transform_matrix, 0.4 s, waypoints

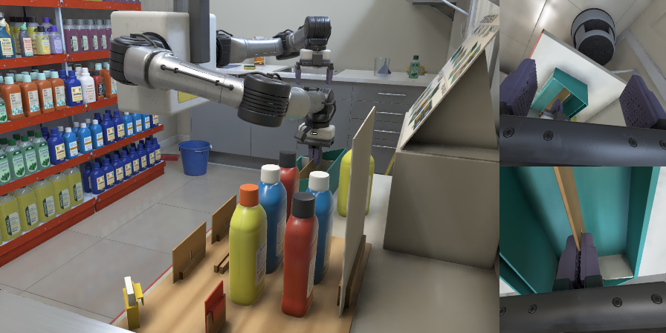R 454 41 77, 0 1 -100, -100 3 0, 2. L 369 320 268, 0 0 -100, 91 42 0, 94. Camera 716 -1134 461, -35 88 -32, 93 37 2
right matrix: -0.031 -1.000 0.000 0.454 -0.999 0.031 0.011 0.041 -0.011 0.001 -1.000 0.077; gripper: 0.002
left matrix: -0.424 0.906 -0.001 0.369 0.906 0.424 0.000 0.320 0.001 -0.001 -1.000 0.268; gripper: 0.094

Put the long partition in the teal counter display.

right matrix: -0.031 -1.000 0.001 0.454 -0.999 0.031 0.011 0.041 -0.011 -0.001 -1.000 0.066; gripper: 0.022
left matrix: -0.424 0.906 -0.001 0.370 0.906 0.424 0.000 0.320 0.000 -0.001 -1.000 0.268
